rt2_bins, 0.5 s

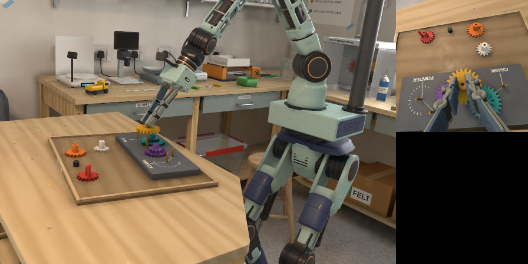R 605 -165 120, 58 -11 -81, -17 -99 1, 15. Camera 1342 764 441, -68 -67 -28, -72 69 8

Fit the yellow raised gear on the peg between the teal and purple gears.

0 127 127 123 129 127 135 255
